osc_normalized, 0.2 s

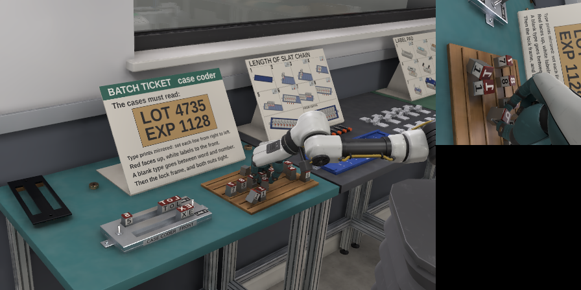R 392 -472 41, 4 -43 -90, 99 10 0, 6, tips 15 31 124, 16 60 125, 6 44 73, -10 40 65, -22 39 58. Base. Camera 335 744 637, 14 -91 -38, -98 -17 5

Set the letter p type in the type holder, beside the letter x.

[0.000, 0.001, 0.041, 0.000, 0.000, 0.000, 1.00, 0.007, 0.030, -0.014, 0.006, -0.030, -0.012, 0.000, 0.001, -0.007, 0.000, 0.003, -0.008, 0.005, 0.007, -0.007, 0.000, 0.000, 0.000]
